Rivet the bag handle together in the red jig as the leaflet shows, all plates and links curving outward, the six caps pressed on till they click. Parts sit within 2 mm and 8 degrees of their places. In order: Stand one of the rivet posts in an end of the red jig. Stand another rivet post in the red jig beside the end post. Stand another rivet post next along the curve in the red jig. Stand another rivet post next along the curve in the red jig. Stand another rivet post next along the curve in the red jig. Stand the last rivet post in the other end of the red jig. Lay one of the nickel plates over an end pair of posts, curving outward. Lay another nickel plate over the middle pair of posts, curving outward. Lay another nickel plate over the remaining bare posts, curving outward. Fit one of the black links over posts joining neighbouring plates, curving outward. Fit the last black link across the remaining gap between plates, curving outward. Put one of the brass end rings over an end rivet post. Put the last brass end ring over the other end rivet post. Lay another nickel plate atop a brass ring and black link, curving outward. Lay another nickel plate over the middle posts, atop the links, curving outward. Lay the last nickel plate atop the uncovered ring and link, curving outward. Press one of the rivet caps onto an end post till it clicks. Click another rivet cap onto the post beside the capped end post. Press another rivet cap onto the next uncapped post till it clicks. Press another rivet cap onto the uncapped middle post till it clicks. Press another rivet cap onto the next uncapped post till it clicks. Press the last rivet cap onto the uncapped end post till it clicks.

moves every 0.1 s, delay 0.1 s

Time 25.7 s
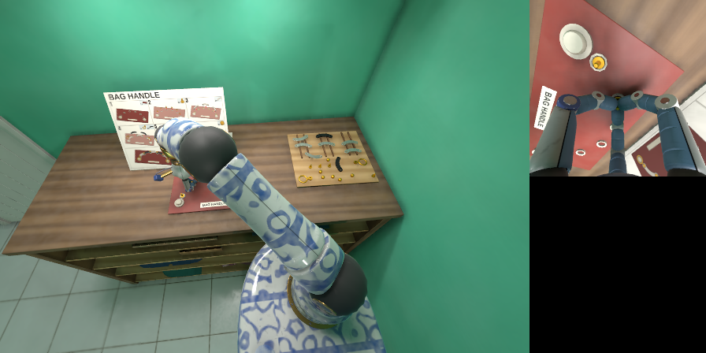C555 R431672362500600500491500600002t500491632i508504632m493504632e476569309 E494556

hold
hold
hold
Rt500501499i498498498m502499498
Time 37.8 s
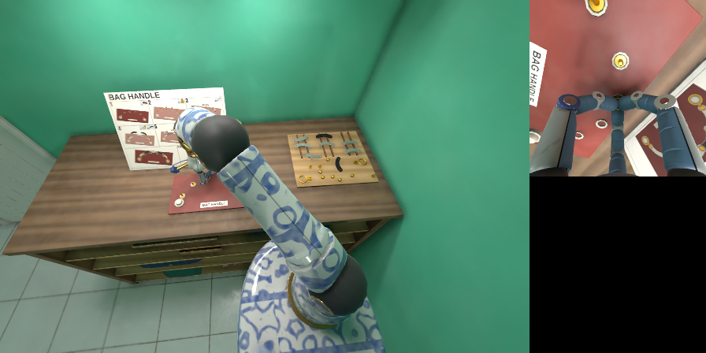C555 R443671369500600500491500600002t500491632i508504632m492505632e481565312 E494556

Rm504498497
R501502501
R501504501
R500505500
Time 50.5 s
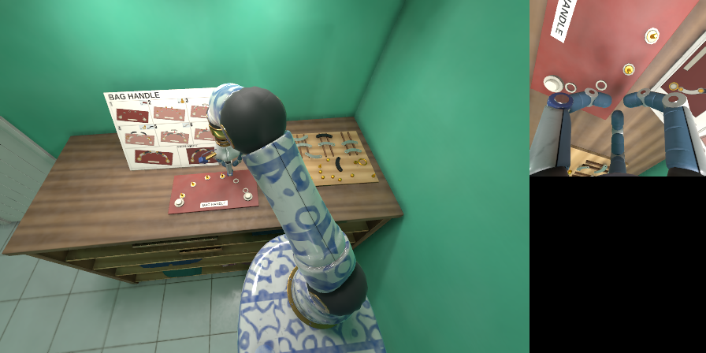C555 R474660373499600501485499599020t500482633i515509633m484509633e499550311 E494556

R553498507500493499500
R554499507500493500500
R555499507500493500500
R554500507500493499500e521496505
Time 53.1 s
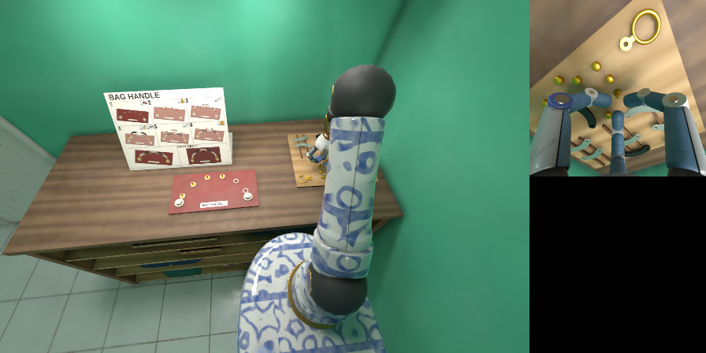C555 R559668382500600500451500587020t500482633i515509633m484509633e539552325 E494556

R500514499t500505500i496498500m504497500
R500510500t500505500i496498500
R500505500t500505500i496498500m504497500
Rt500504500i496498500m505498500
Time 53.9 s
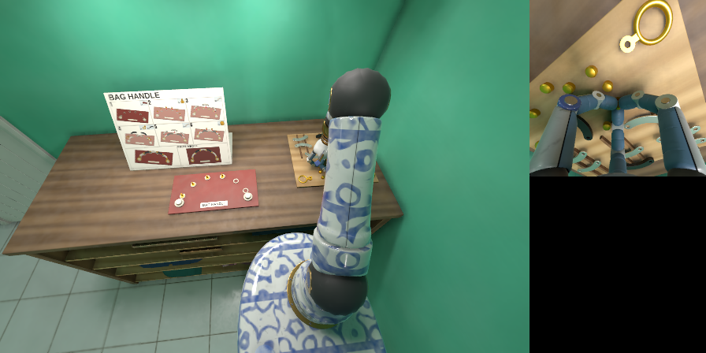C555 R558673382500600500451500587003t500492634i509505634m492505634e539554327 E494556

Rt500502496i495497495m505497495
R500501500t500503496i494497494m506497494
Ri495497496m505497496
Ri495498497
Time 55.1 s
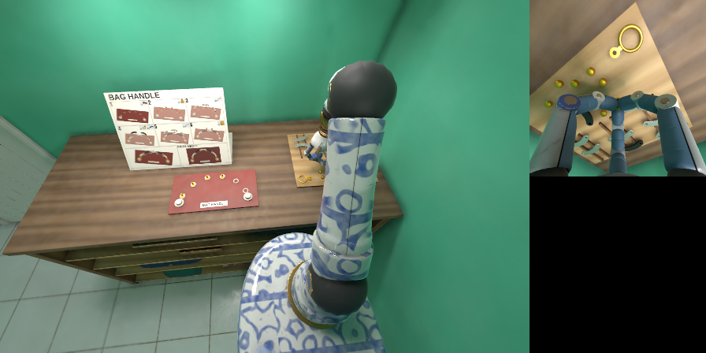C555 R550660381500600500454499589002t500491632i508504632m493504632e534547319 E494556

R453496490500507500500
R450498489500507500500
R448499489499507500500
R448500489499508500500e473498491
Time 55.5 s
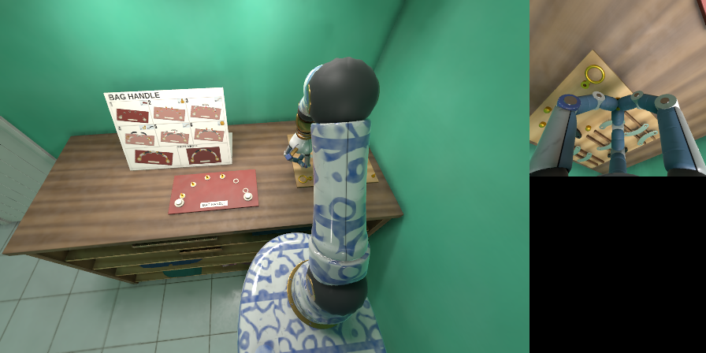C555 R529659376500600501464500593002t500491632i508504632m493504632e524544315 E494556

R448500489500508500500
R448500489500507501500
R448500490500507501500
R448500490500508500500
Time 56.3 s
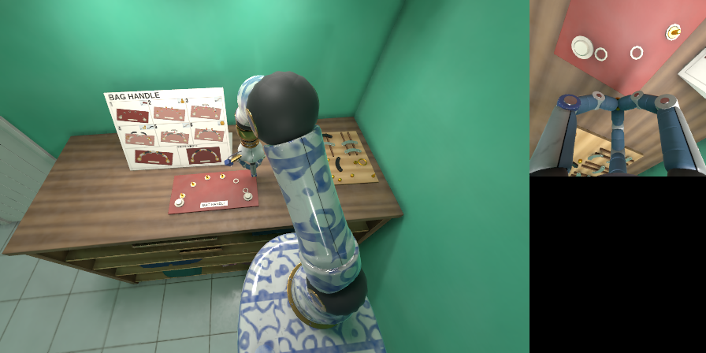C555 R484660368500600500486500599002t500491632i508504632m493504632e503546308 E494556

R463510492500505501500
R476517495500503500500
R488519498500502500500
R495515499
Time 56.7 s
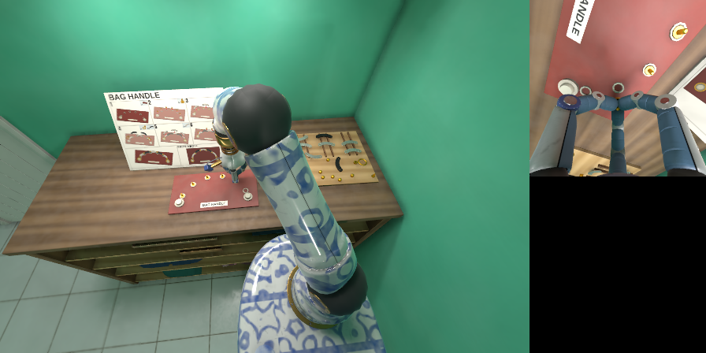C555 R473666366500600500492500600002t500491632i508504632m493504632e496551309 E494556

R500509499
R501505500
hold
hold
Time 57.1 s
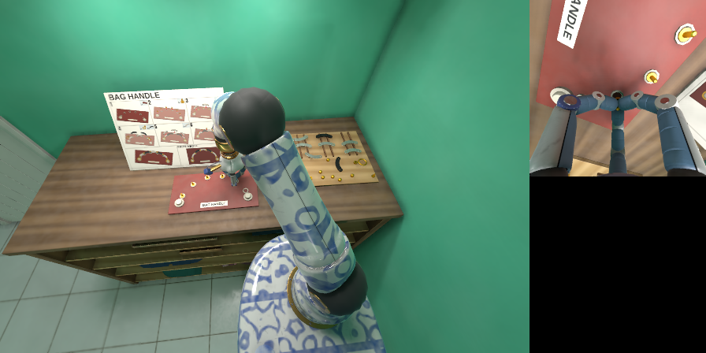C555 R472669366500600500492500600002t500491632i508504632m493504632e495552310 E494556

hold
R501504500
R501508499
R501508499
R500506500m504496496
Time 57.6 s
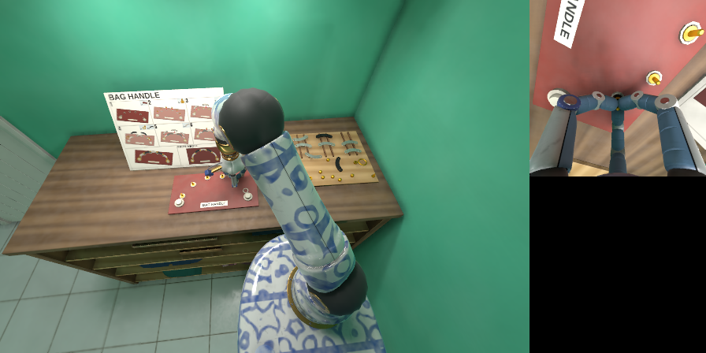C555 R473671365500600500492500600002t500491632i508504632m493504632e495553311 E494556

R500505500
R500504500
hold
hold
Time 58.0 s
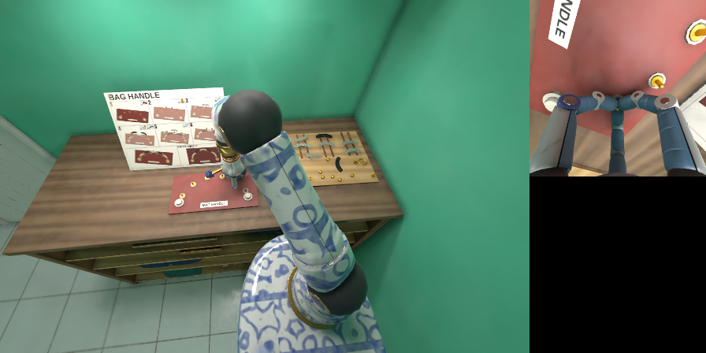C555 R472673366500600500492500600002t500491632i508504632m492504632e494554312 E494556

hold
Rt500502499i498499499m502498499
Rt500499500i499500500m501500500
Ri501500500m499500500
Rt500498500i502501500m499501500
Rt500498500m498501500
Rt500497500i503502500m497501500
Rt500495500i504503500m495503500
hold
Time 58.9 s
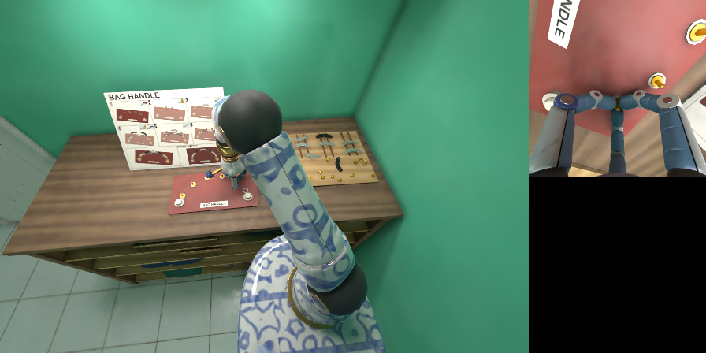C555 R472673366500600500492500600010t500487632i511506632m489506632e494554312 E494556

hold
hold
R500496500
R500488500
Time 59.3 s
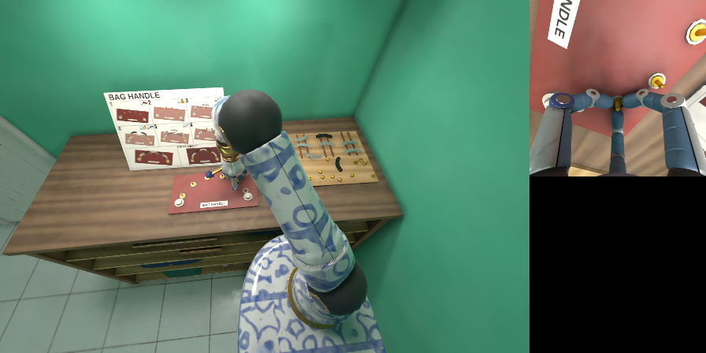C555 R472673365500600500492500600016t500484632i514508632m486508632e495554312 E494556

R502479500t500498500i502501500m498501500
R507473500
R518474501500499500500
R532481502500498500500
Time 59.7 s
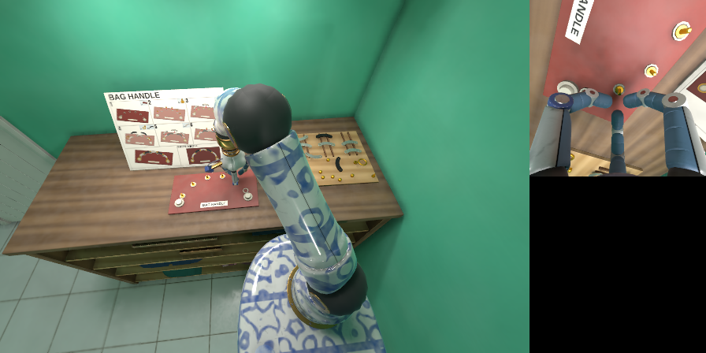C555 R476663366500600501491499600019t500482632i515509632m485508632e499548308 E494556

R544488502500497500500
R551494502500496499500e521490498
R554498503499495499500e520493500
R554499503499494499500e522494503
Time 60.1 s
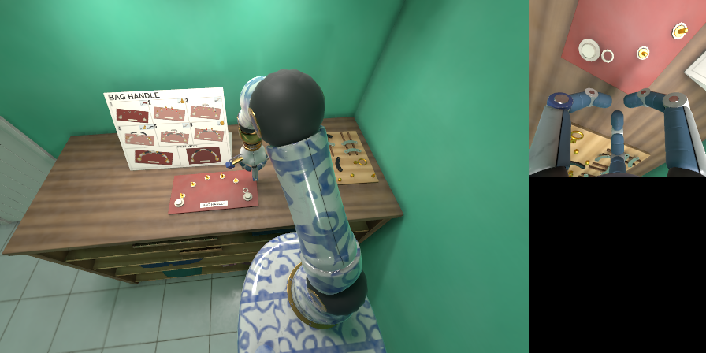C555 R497659366500600501485499599020t500482632i516509632m484509632e509543307 E494556

R555499503500493499500
R556500502500493499500
R555500502500493499500
R555500502500493499500
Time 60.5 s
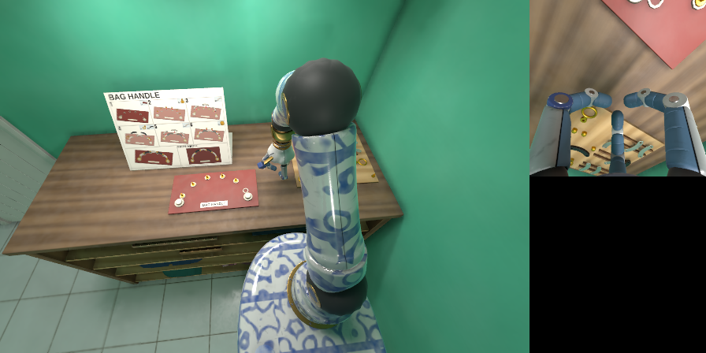C555 R521659367500600501475499597020t500482632i516509632m484509632e520541308 E494556

R556500502499493499500
R556499503499494499500
R555500503500494499500
R555500502500493498500
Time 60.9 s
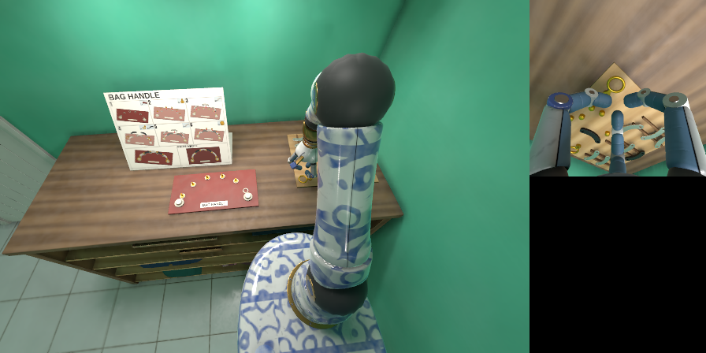C555 R545659368501600500466500594020t500482632i516509632m484509632e530541311 E494556

R555500502500493498500
R555500503500493499500
R555500503501493499500
R555500502501493499500e522508508
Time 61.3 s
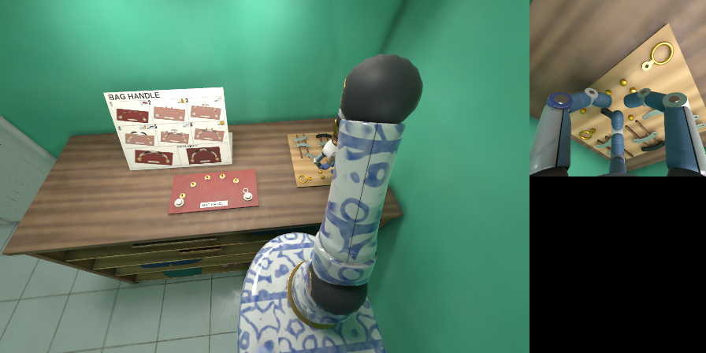C555 R568659368502600500455501590020t500482632i516509632m484509632e541543314 E494556

R555499502500493499500
R555500502500494499500
R555500502500495499500
R554501502500495499500
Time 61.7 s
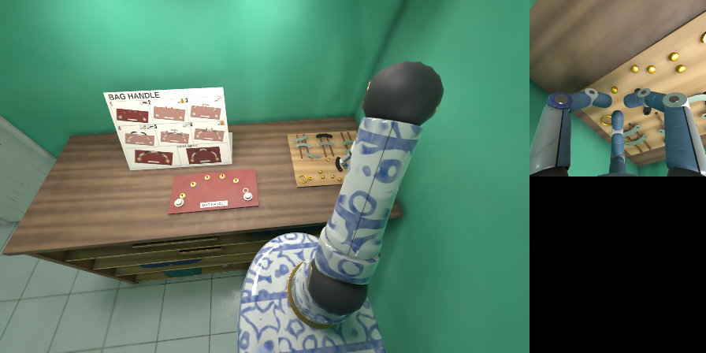C555 R592659369503600500447501585020t500482632i516509632m484509632e552548317 E494556

R549503502
R540505502501498499500
R527506501
R513508500
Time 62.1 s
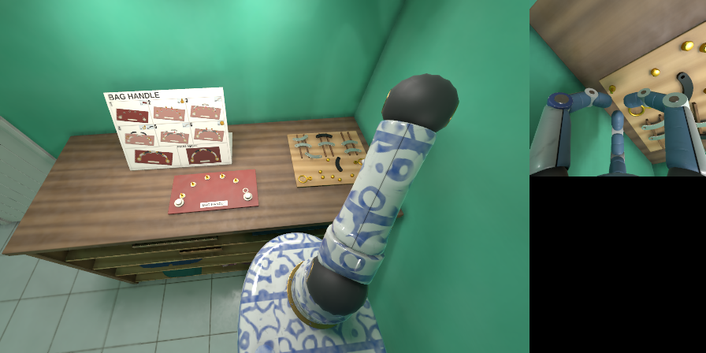C555 R610661370503600501444501583020t500482632i516509632m484509632e561554320 E494556

R503508500
R499505500
R499502500
hold
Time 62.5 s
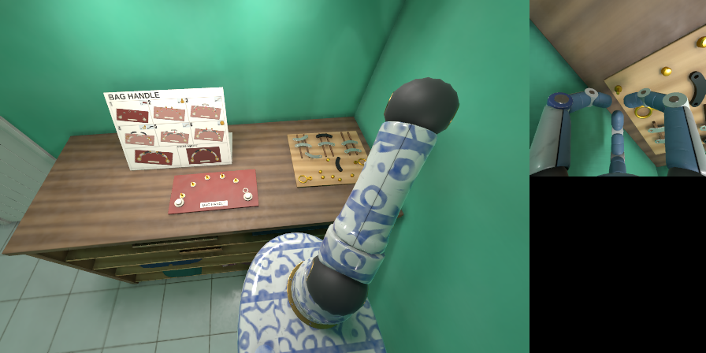C555 R611663370504600501444501583020t500482632i516509632m484509632e562555321 E494556

hold
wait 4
R499505500
R499511500
R500516500
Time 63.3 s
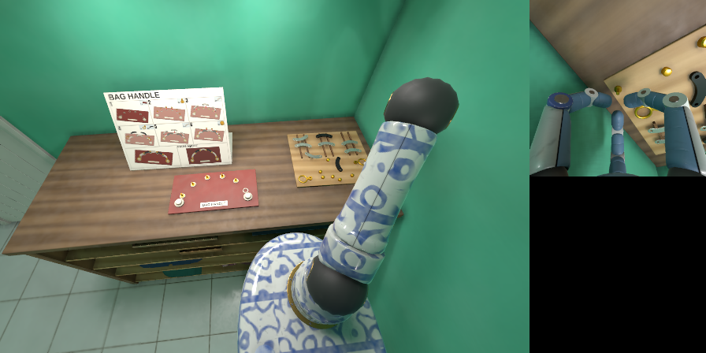C555 R610665370504600501444501583020t500482632i516509632m484509632e563556321 E494556

R501517500t500503500i498499500m502499500
R500514500t500505500i496498500m504498500
R500509500m504498500
R500505500t500504500i496498500m504498500
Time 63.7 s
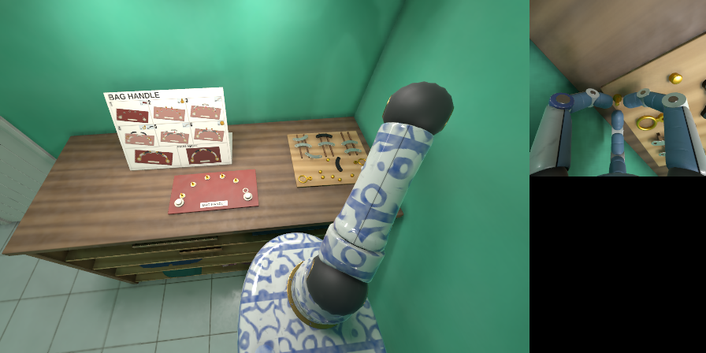C555 R610671370504600501444501583015t500486632i513508632m486508633e564559323 E494556

Rt500504500i496498500m504498500
R500501500i496498500m504498500
Rt500504500i496498500m504498500
Rt500504500i496497500m504498500
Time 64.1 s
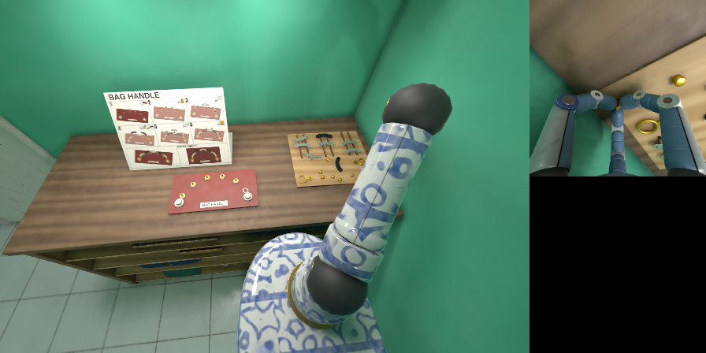C555 R610673370504600501444501583005t500490632i509506632m491505633e565559324 E494556

Rt500499500i500500499m501500499
Rt500501498i497498497m503498497
Rt500503497i495497495m506497495
R500498500m505497496
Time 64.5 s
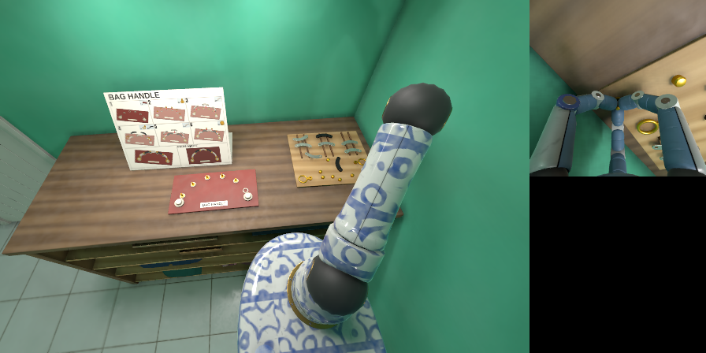C555 R610673370504600501444501583003t500491632i508505632m492505632e564559324 E494556

R500492500i495498497
R500485500
R498479500500501501500
R494475499
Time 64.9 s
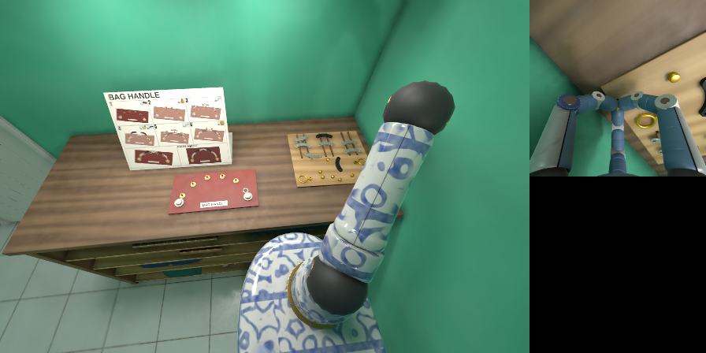C555 R610667370504600501445501583002t500491631i508505631m492504632e563556322 E494556

R481478497499505500500
R468484496499509500500
R458490495500512501500
R453495494500515501500
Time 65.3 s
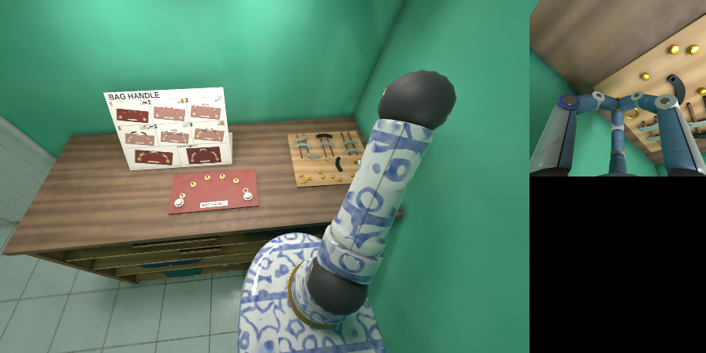C555 R598660368503600501455501589002t500491631i508505631m492504632e555549317 E494556

R448498493500516501500e467486493
R445499493499516500500
R445499493499515500500
R446499493500515501500
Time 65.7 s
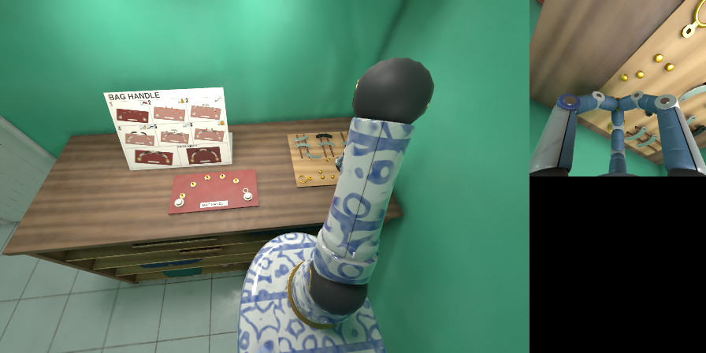C555 R575659365503600500477501597002t500491631i508505631m492504632e540543314 E494556

R446500493500516501500
R446500493500516501500
R445500493500515501500
R445500492500515501500
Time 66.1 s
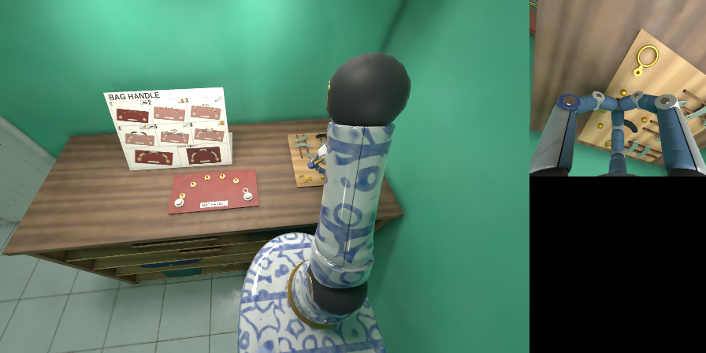C555 R551659363502600500500500600002t500491631i508505631m492504632e529540309 E494556

R446499493500516501500
R446499493500516501500
R445500493500515501500
R445500493500515501500
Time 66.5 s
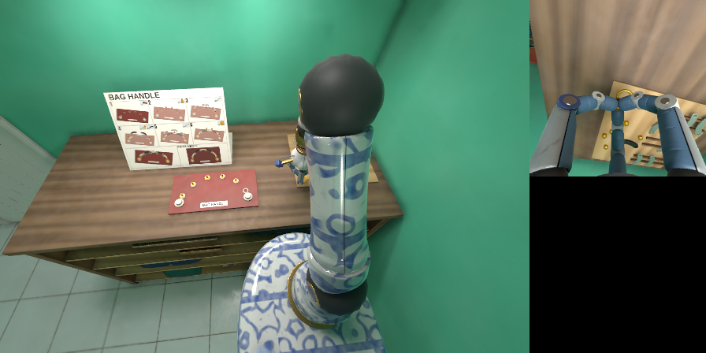C555 R527659360502600500523499597002t500491631i508505631m492504632e519539304 E494556

R446500493500516501500
R446500493500516502500
R446500493500516502500
R447500493500516501500
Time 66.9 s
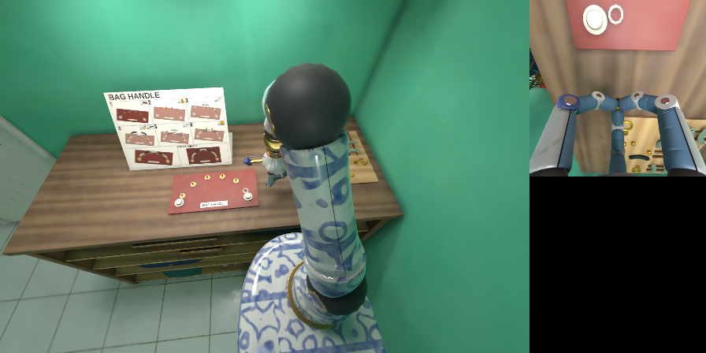C555 R504659357501600500546500589002t500491631i508505631m492504632e509539300 E494556

R449503493500515501500
R454506493500514501500
R466513495501510501500
R478519497501506501500
